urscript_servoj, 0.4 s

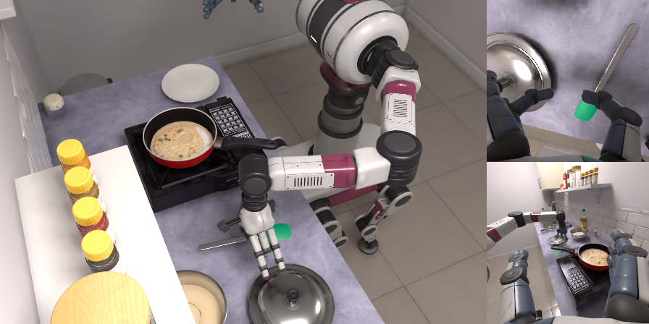R joints 170 71 35 142 17 -7 8, 407 -88 378, 40 91 -7, 92 -40 0, 126, tips 0 -75 145, 23 74 147, 0 74 147, -23 74 147. L joints 108 60 76 82 87 87 -64, 591 470 82, 8 16 -98, 8 -98 -16, 40, tips 0 30 129, 23 -102 129, 0 -28 131, -23 -100 132. Torso joints 211. Camera 867 1054 1176, -25 -59 -77, -92 40 0
servoj([2.9604, 1.2460, 0.6148, 2.4820, 0.3028, -0.1185, 0.1350]) # right
rq_move(0) # right
set_thumb([0.000, -0.075, 0.145]) # right
set_index([0.023, 0.074, 0.147]) # right
set_middle([0.000, 0.074, 0.147]) # right
set_ring([-0.023, 0.074, 0.147]) # right
servoj([1.8862, 1.0396, 1.3184, 1.4375, 1.5110, 1.5230, -1.1124]) # left
rq_move(175) # left
set_thumb([0.000, 0.030, 0.129]) # left
set_index([0.023, -0.102, 0.129]) # left
set_middle([0.000, -0.028, 0.131]) # left
set_ring([-0.023, -0.100, 0.132]) # left
set_torso([0.211])

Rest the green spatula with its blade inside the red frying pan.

servoj([2.9553, 1.2469, 0.6174, 2.4815, 0.3026, -0.1196, 0.1331]) # right
servoj([1.8120, 0.8261, 1.3271, 1.1394, 1.6568, 1.6513, -1.3646]) # left
rq_move(174) # left
set_middle([0.000, -0.027, 0.131]) # left
set_ring([-0.023, -0.102, 0.129]) # left
